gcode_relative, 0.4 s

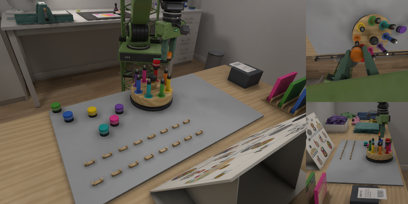R 704 158 177, 0 0 -100, 70 -71 0, 30. Base. Camera 1386 93 442, -82 3 -57, -1 100 6

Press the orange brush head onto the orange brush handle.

G91 G1 X0.3 Y-0.2 Z-31.5 A0.0 B0.0 C0.0 S0.4
